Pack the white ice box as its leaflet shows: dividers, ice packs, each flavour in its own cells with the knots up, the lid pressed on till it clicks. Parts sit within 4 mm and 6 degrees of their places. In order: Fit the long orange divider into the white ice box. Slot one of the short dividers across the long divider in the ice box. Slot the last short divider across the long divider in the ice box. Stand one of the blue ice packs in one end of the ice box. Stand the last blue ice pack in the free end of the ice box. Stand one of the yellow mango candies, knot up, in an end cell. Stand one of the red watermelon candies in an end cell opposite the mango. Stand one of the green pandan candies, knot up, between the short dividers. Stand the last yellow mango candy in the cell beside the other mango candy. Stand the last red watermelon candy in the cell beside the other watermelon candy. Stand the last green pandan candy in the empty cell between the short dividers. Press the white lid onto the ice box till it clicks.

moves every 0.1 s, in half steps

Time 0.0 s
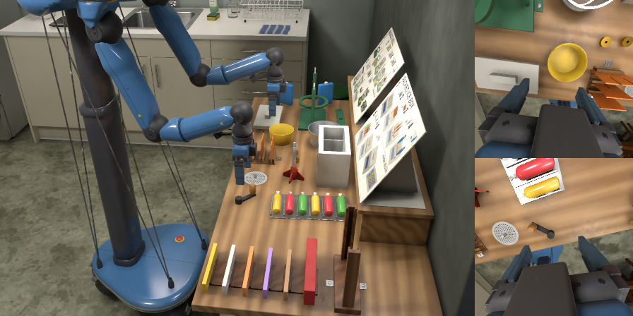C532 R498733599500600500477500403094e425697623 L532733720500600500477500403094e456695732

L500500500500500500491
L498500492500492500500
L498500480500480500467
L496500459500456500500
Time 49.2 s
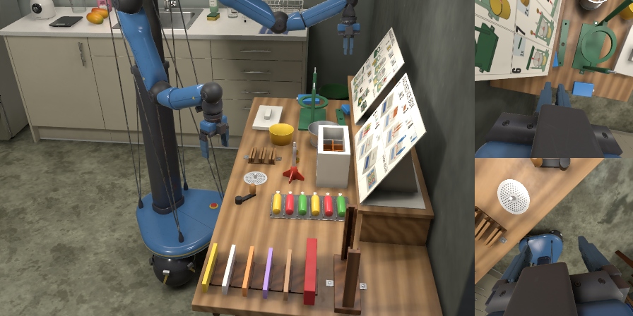C532 R473733640500600500434500425094e419697695 L618701787503597476401506509021e542664800

L453584526495436487540
L446590530493426483540
L442590532488424482537
L442586532484424479537
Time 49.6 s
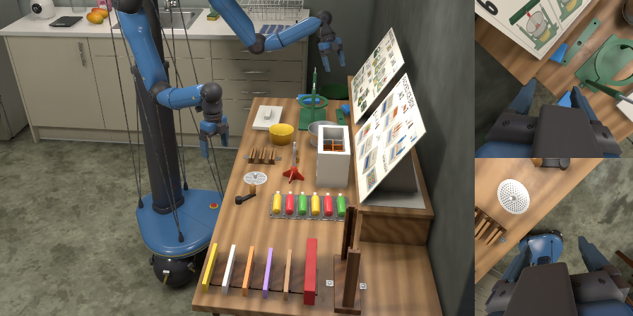C532 R473733640500600500434500425094e419697695 L606720793529593478413516454078e517688802

L440584533479424479500
L437580535477426479500
L433578537473428476500
L431574536470430475500
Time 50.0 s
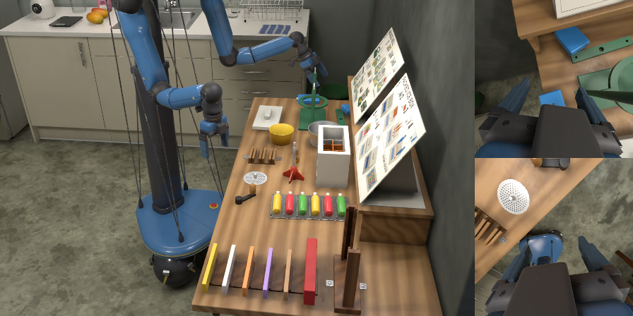C532 R473733640500600500434500425094e419697695 L592738801556582485455515412094e485702802

L434564534470436478500
L441554530473446480500
L458538523481464486500
L475524513488478491500
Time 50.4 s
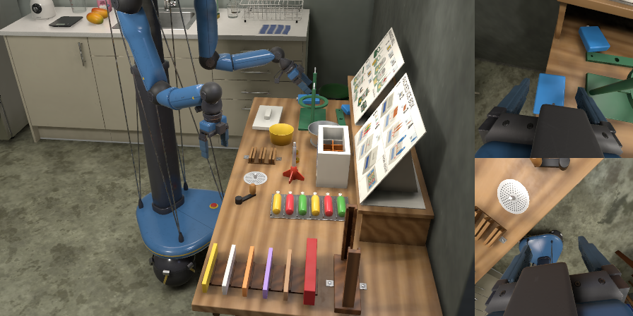C532 R472733640500600500434500425094e419697695 L581748807570572494490501401094e462704799

L489512506494490497500
L498504501
L503500501500500500500
L500500500
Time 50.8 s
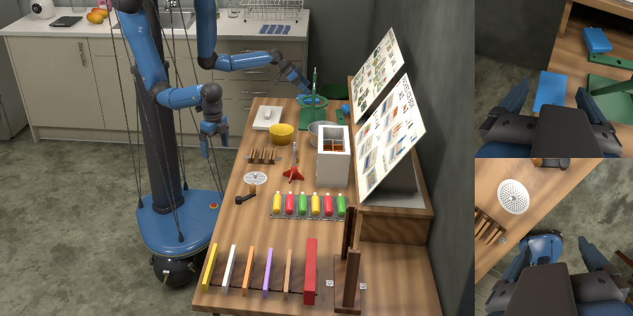C532 R473733640500600500434500425094e419697695 L580750807570571494492500400094e460704799

L500500500
L500510500
L501524502
L501538502502502499500
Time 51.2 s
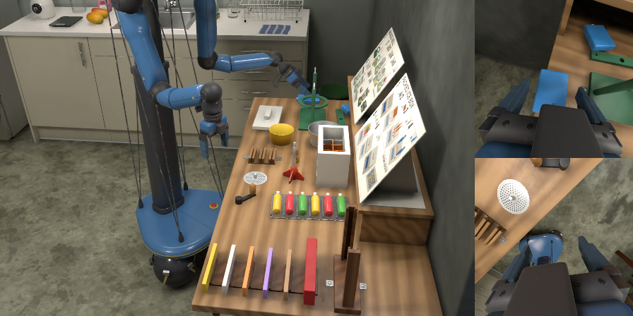C532 R472733640500600500434500425094e419697695 L580753807570571494492500400094e460704799

L501548502
L500542500
L498530501
L498516501
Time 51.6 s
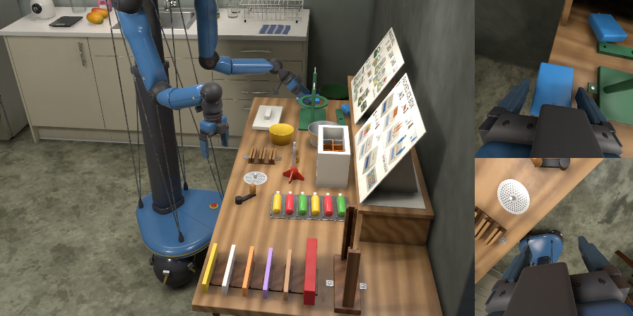C532 R473733640500600500434500425094e419697695 L580762808570571494491500400094e461704799

hold
hold
L500498500500500500460
L500498500500500500460
L500500500500500500460
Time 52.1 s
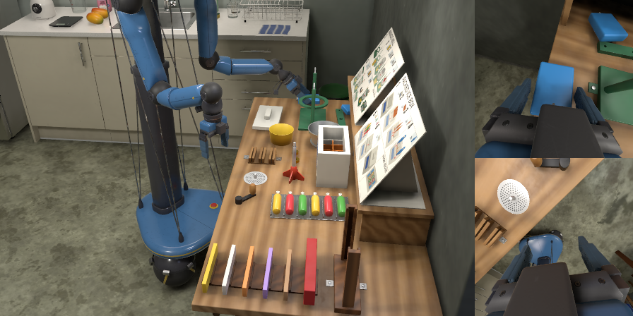C532 R472733640500600500434500425094e419697695 L580762808571571494491501400081e461704799

L500500500500500500460
L500500500500500500460
L500500500500500500490
L500500500500500500490
L500500500500500500490
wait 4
L500486500
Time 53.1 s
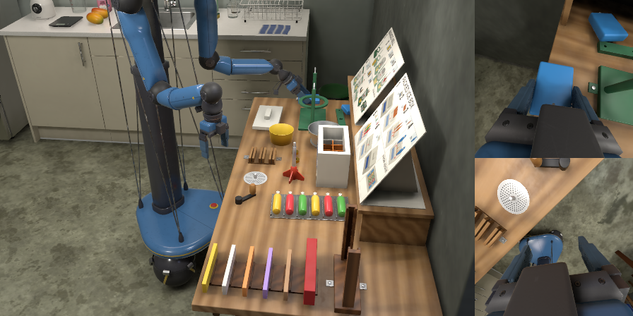C532 R472733640500600500434500425094e419697695 L580762807570571494491500400073e461704799

L496470497499502503500
L485454490502512512500
L468444479506528524500
L447442465510550535500
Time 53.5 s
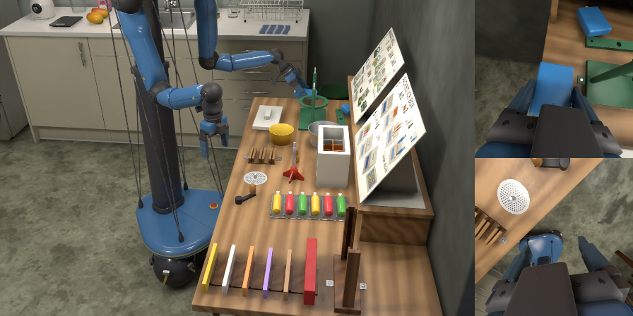C532 R473733640500600500434500425094e419697695 L575751804559580487476502403073e461704799

L428446453517570543500
L425450447523580542500
L431454449525584537500
L439460451527588528500
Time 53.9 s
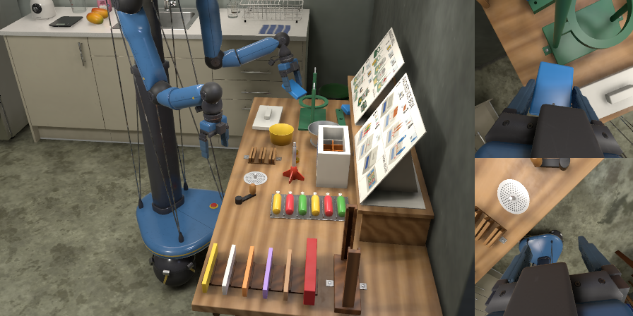C532 R473733640500600500434500425094e419697695 L559741793521595478425502434073e468704800

L449466453531590519500
L460472456533590509500
L470478457533590502500
L477484458533590498500
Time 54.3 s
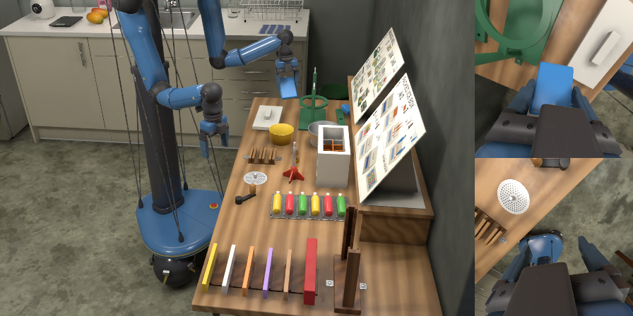C532 R473733640500600500434500425094e419697695 L551736783506600496400506498073e473704799

L483488457533590493500
L487490452533588493500
L491490446535586492500
L497490436534586483500
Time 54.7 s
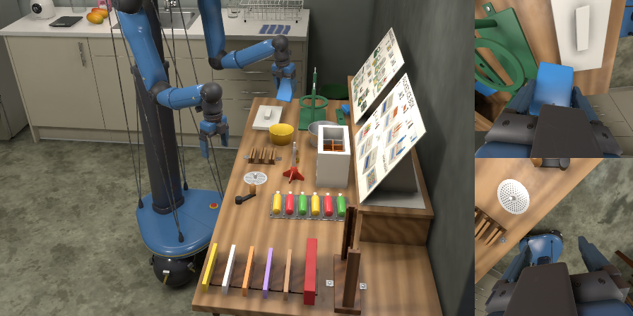C532 R473733640500600500434500425094e419697695 L549734772516597516422503563073e473704797

L502494426532584475500
L510508419530578463500
L516526416526572452500
L506544424517560452500
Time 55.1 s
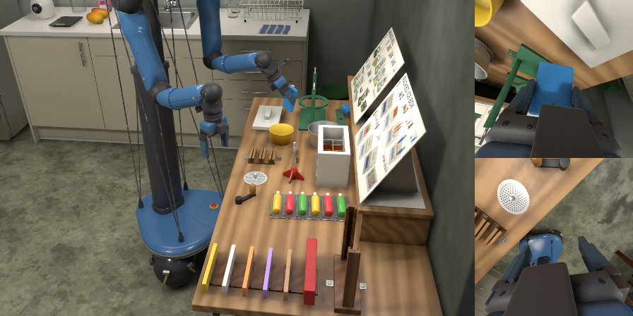C532 R472733640500600500434500425094e419697695 L551737754554582517470500595073e466704800

L496556438510546460500
L489550460504530475500
L488534479499516487500
L493516492
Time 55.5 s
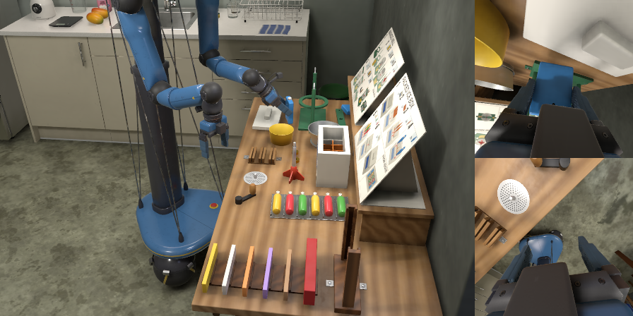C532 R473733640500600500434500425094e419697695 L549747746570571507490500599073e461703806

hold
L500498500500500500500
hold
L500500500
L500510500
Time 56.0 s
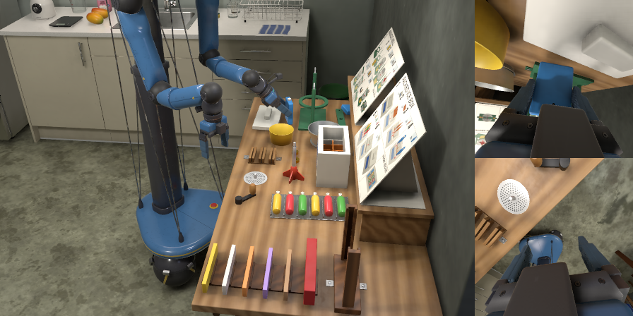C532 R473733640500600500434500425094e419697695 L549747746570571507490500599073e461703807

L499520503
L499524503
L498520501
L500510500
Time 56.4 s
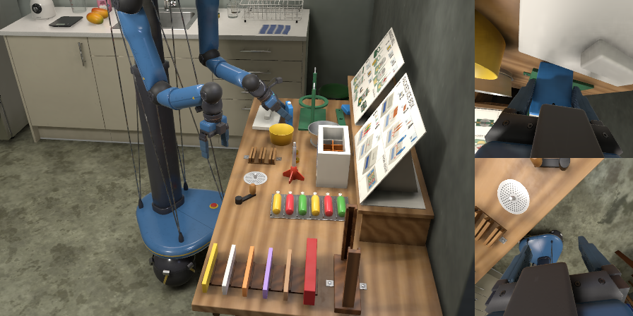C532 R473733640500600500434500425094e419697695 L549752746570571507490500599073e461703807

L500502500
hold
hold
L500500500500500500521
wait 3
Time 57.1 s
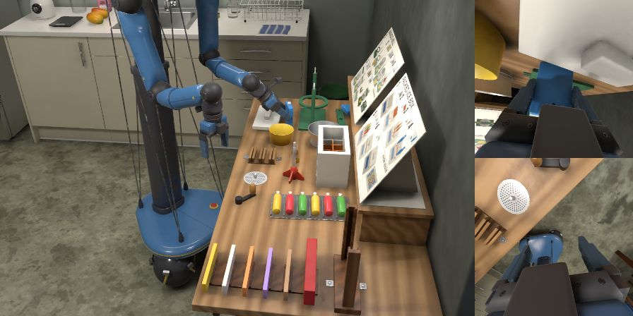C532 R472733640500600500434500425094e419697695 L549752746570571507490500599076e461703806

hold
hold
L493494499
L483484498
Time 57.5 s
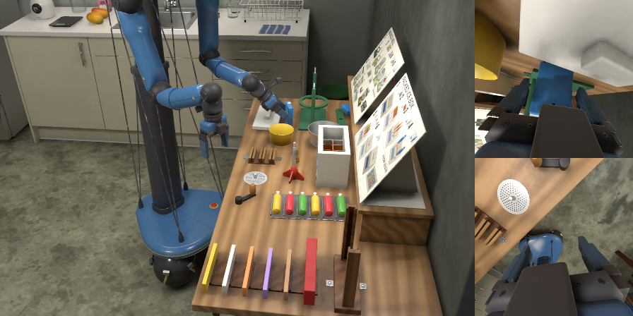C532 R473733640500600500434500425094e419697695 L549752746570571507490500599094e461703807

L470470500496496500500
L457454501485490501500
L455448509468476504494
L466450521447458507500
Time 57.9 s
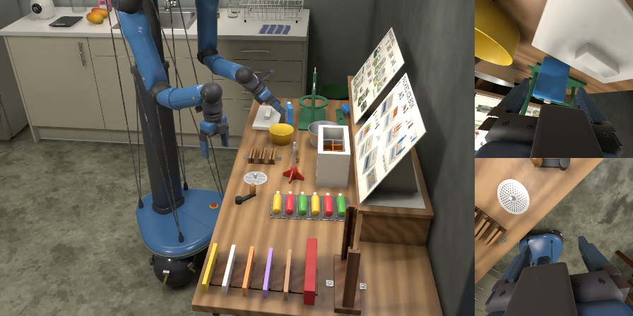C532 R472733640500600500434500425094e419697695 L541743747569572505480513597094e459703812

L482456530434444509486
L497460536431436508500
L508464539433430507492
L519468542436426508500
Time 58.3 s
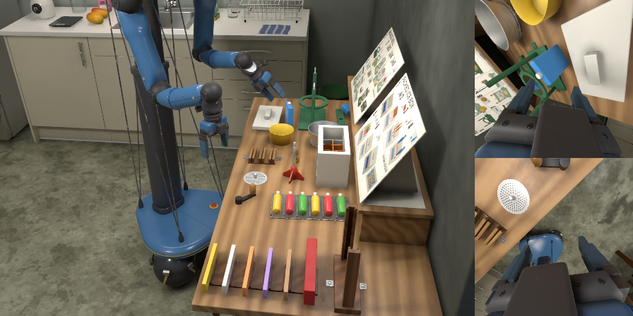C532 R472733640500600500434500425094e419697695 L539733754564577497439553559074e452701818

L527474545438426507492
L532478546438424504500
L538480548440422503493
L542484548440422503500
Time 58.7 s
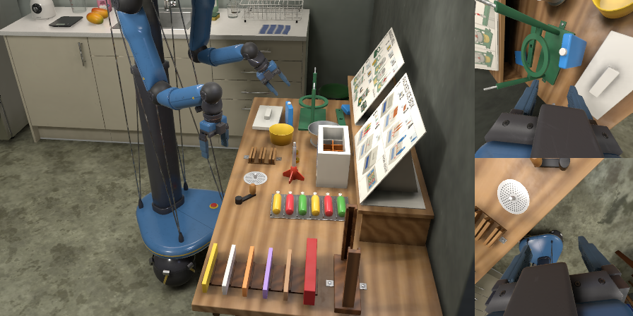C532 R472733640500600500434500425094e419697695 L546728765562578497422562488059e448701814

L544488547440422503492
L544490547440424503500
L546492546439424501492
L547494545438424500500
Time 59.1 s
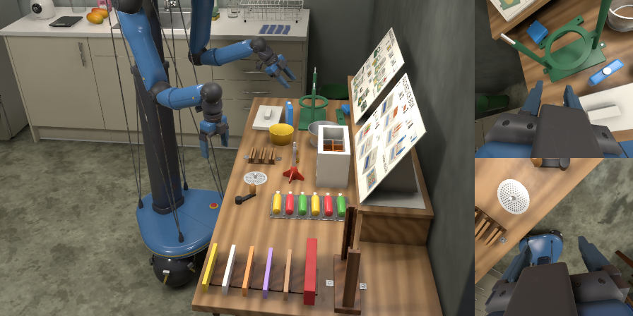C532 R472733640500600500434500425094e419697695 L556726775562578497449538423043e449702808

L547496545436424501493
L546498543434426500500
L545500541434428500492
L545500539432430501500
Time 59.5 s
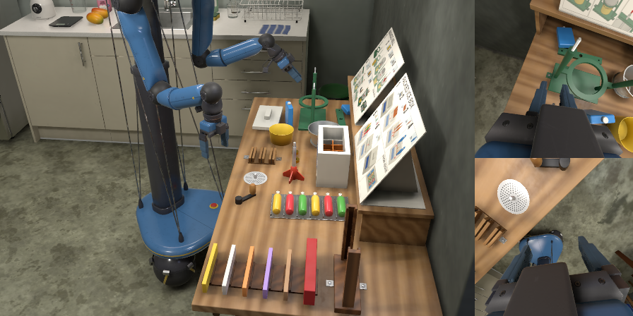C532 R472733640500600500434500425094e419697695 L566726785564576494502491400028e453703802

L545502537429432500493
L543504533428434501500
L543504529427436504494
L543506524424440507500
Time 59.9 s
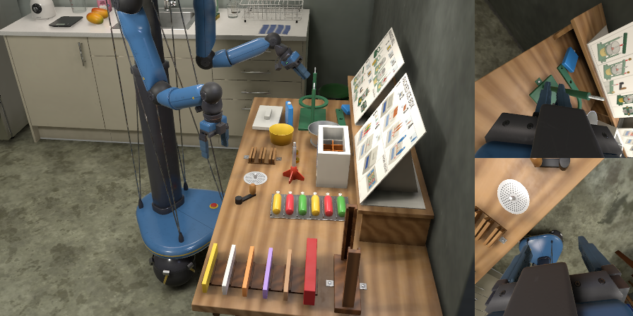C532 R472733640500600500434500425094e419697695 L576727792568572487548443433015e459703800

L542510518421442509500
L542510514420444512500
L543512508420446517500
L545516503419448519500
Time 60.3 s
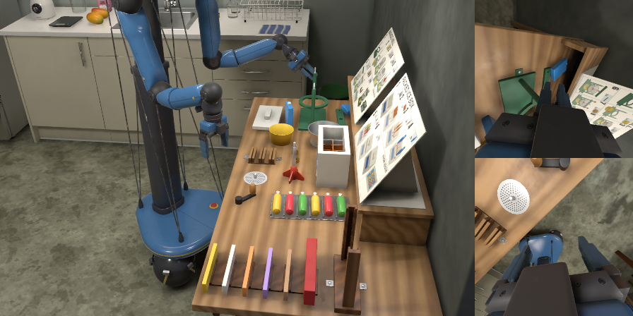C532 R472733640500600500434500425094e419697695 L586729795570567474569428502015e467704800

L548520496419452524500
L553526489418456529500
L563536474420460533500
L575548459426464536500
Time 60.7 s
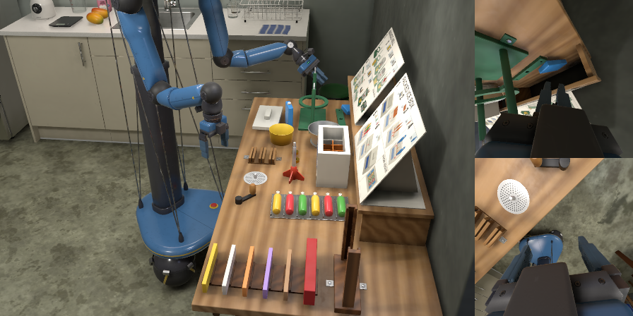C532 R472733640500600500434500425094e419697695 L598736792568560458570465563015e480703803

L578552446440472535500
L574550439458482528500
L557540446474488519500
L535526460486492512500
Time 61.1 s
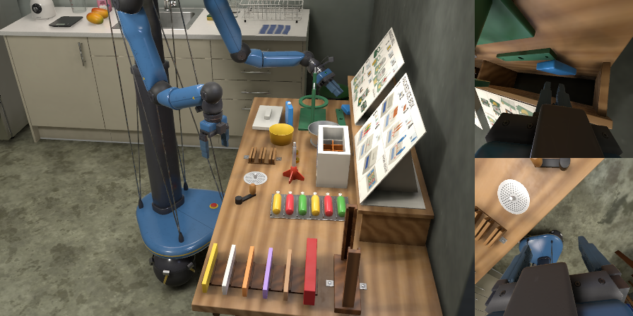C532 R473733640500600500434500425094e419697695 L615746780563557447561506579015e499698803

L517512477494496506500
hold
L499500498
hold
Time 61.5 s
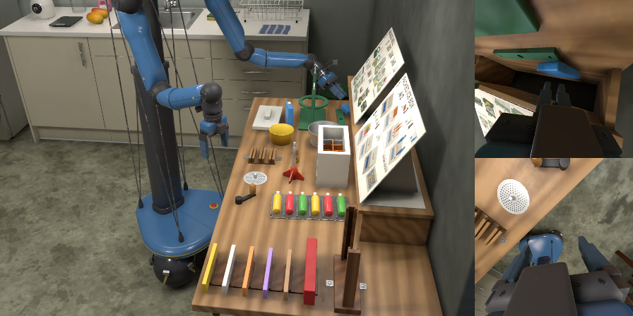C532 R472733640500600500434500425094e419697695 L617748778563557447559510580015e502696803

L500500500
L504502498
L508506493
L514512488498502501500
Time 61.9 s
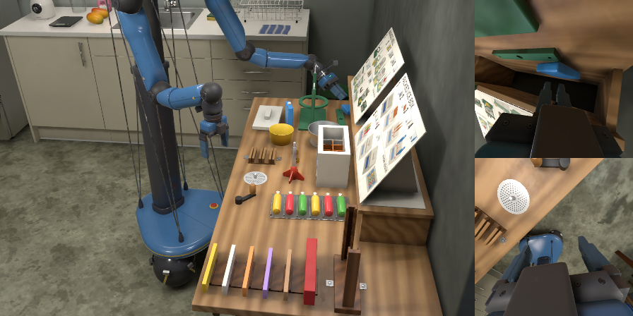C532 R473733640500600500434500425094e419697695 L618749777563557447559510580015e504696803

L518518483
L519518485
L514518488
L508516493
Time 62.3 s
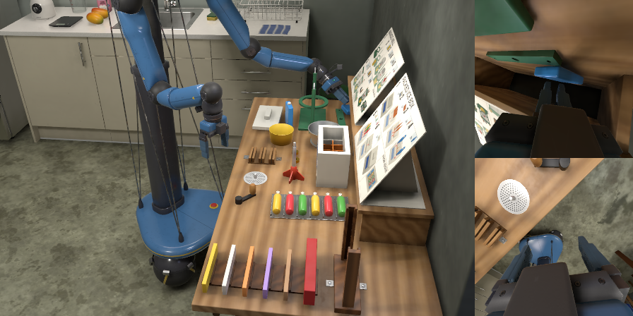C532 R473733640500600500434500425094e419697695 L621753774562557446560511579015e510693802

L504514495
L501510497
hold
L498506505
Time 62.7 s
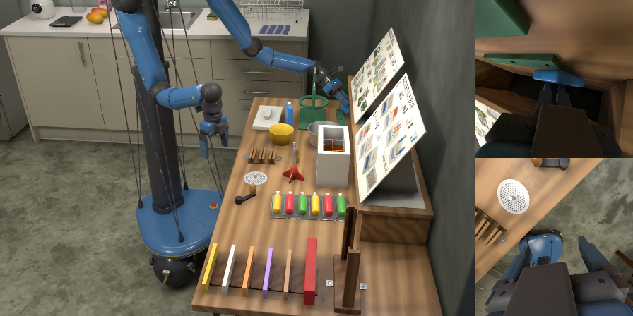C532 R472733640500600500434500425094e419697695 L622754773562556446560510579015e512691802

L501506513
L502506520
L503506521
L502504524
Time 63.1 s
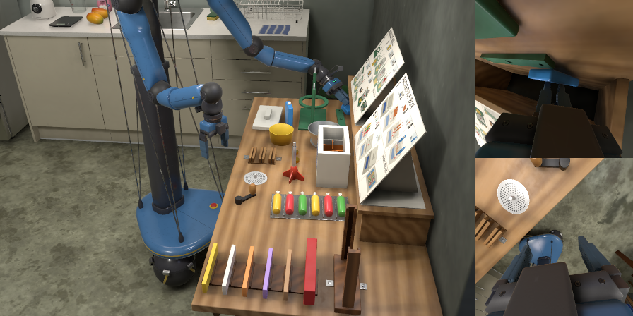C532 R472733640500600500434500425094e419697695 L623755776562556446560510579015e513691803

L501504522
L501504515
hold
L499502503
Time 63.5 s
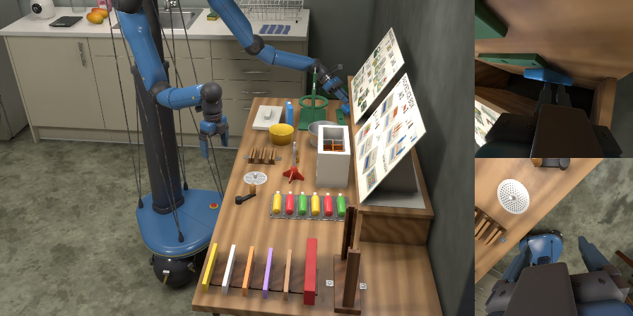C532 R472733640500600500434500425094e419697695 L623755780562557446560510579015e514690805

hold
hold
L497500495501500502500
L495498487
L493498479501498502500
